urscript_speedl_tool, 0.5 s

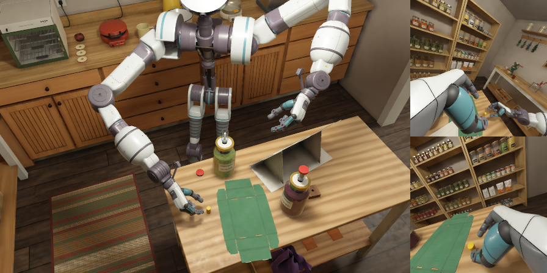R -50 1354 783, 77 64 4, 4 1 -100, 21, tips 21 29 153, 23 87 154, 9 54 93. L 270 994 971, -81 58 -4, -5 -1 100, 33, tips 21 -21 153, 22 -94 154, 9 -54 93. Base. Camera 1417, -1 74 67, 100 2 0

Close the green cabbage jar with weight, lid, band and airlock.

speedl(in_tool([-0.001, 0.000, 0.044, 0.00, 0.00, 0.00]), a=5) # right
rq_move(216) # right
set_thumb([0.001, 0.006, -0.001]) # right
set_index([0.000, -0.007, 0.000]) # right
set_middle([0.000, 0.000, 0.000]) # right
speedl(in_tool([0.000, 0.000, 0.000, 0.00, 0.00, 0.00]), a=5) # left
rq_move(185) # left
set_thumb([0.000, 0.000, 0.000]) # left
set_index([0.000, 0.000, 0.000]) # left
set_middle([0.000, 0.000, 0.000]) # left
set_base([0.000, 0.000, 0.000])
